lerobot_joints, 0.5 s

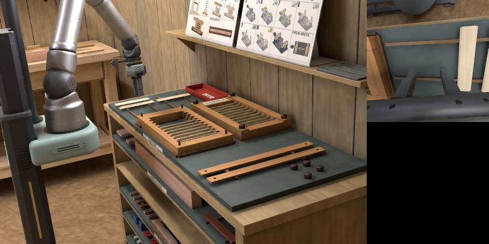R joints -44 23 -11 119 -7 44 39, 397 207 105, 0 -19 -98, -1 98 -19, 44. Torso joints 479. Base. Camera -214 -1687 640, 37 87 -33, 91 -42 -8
{"j1.pos": -44.2, "j2.pos": 23.4, "j3.pos": -10.9, "j4.pos": 119.0, "j5.pos": -6.9, "j6.pos": 44.1, "j7.pos": 38.7, "grip.pos": 40, "t1.pos": 479.5, "forward.pos": 0.0, "left.pos": 0.0, "turn_left.pos": 0.0}

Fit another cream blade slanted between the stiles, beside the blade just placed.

{"j1.pos": -42.1, "j2.pos": 27.9, "j3.pos": -3.8, "j4.pos": 116.5, "j5.pos": 3.1, "j6.pos": 35.8, "j7.pos": 35.9, "grip.pos": 40, "t1.pos": 479.5, "forward.pos": 0.0, "left.pos": 0.0, "turn_left.pos": 0.0}
